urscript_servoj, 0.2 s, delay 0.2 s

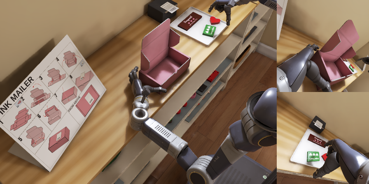R joints 80 73 -78 101 56 -70 30, 507 -403 923, 5 -1 -100, 98 -20 5, 72, tips 15 -12 123, 15 106 123, 6 44 76, -10 40 66, -21 39 60. L joints 43 26 -49 73 99 -54 -4, 554 67 851, -7 -97 -22, -99 8 -6, 96, tips 15 36 106, 21 -130 107, 4 -130 108, -13 -131 104, -31 -125 83. Torso joints 514. Base. Camera 87 763 1816, 38 -49 -79, -78 -63 1
servoj([1.3984, 1.2731, -1.3527, 1.7629, 0.9724, -1.2133, 0.5191]) # right
rq_move(64) # right
set_thumb([0.015, -0.012, 0.123]) # right
set_index([0.015, 0.106, 0.123]) # right
set_middle([0.006, 0.044, 0.076]) # right
set_ring([-0.010, 0.040, 0.066]) # right
set_little([-0.021, 0.039, 0.060]) # right
servoj([0.7559, 0.4474, -0.8533, 1.2675, 1.7251, -0.9507, -0.0768]) # left
rq_move(0) # left
set_thumb([0.015, 0.036, 0.106]) # left
set_index([0.021, -0.130, 0.107]) # left
set_middle([0.004, -0.130, 0.108]) # left
set_ring([-0.013, -0.131, 0.104]) # left
set_little([-0.031, -0.125, 0.083]) # left
set_torso([0.514])
set_base([0.000, 0.000, 0.0000])

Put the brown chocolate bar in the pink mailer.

servoj([1.3384, 1.2745, -1.3499, 1.6726, 0.9900, -1.1884, 0.4680]) # right
rq_move(92) # right
set_thumb([0.015, -0.002, 0.125]) # right
set_index([0.014, 0.094, 0.125]) # right
set_middle([0.006, 0.043, 0.074]) # right
set_ring([-0.010, 0.041, 0.066]) # right
servoj([0.7659, 0.4297, -0.8586, 1.2866, 1.7077, -0.9424, -0.0675]) # left
set_thumb([0.015, 0.037, 0.106]) # left
set_base([0.000, 0.000, 0.0001])
